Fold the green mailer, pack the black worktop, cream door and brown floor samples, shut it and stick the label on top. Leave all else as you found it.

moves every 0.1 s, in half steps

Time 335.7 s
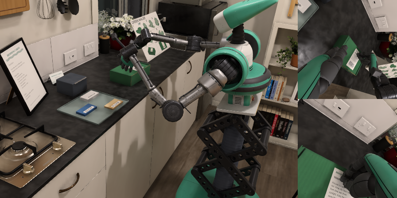C527 R476660680496600503421495561000t514547622i523551626m503550625r487551622l472553609e575632696 L487625623543500590553419474030t555396574i527357597m504347602r483356598l460377585e534665545

R537478480t500496501i499499500m500501501
R544498476t500497500
R531516482i500499500
R514526493
R504520498
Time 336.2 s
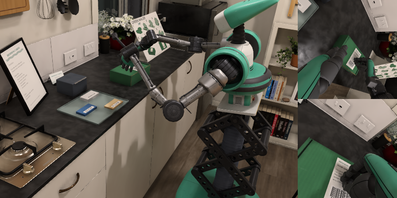C527 R483662676496600503421495561000t513542622i522551626m503551626r487551622l472553609e578634700 L487625623543500590553419474030t555396574i527357597m504347602r483356598l460377585e534665545

R502508499
Rt501501500m500499500
Ri499499499
R500500500m501499499
R500506500i499499499
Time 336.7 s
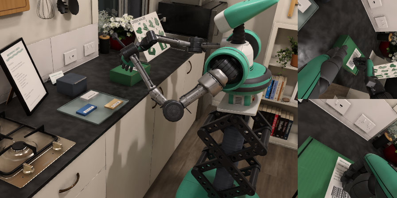C527 R484662676496600503421495561000t514542622i522551625m504550625r487551622l472553609e578635700 L487625623543500590553419474030t555396574i527357597m504347602r483356598l460377585e534665545

R500510500t501502500
R502516499
R502520499m500499500
R500524500
R500528500i500498500
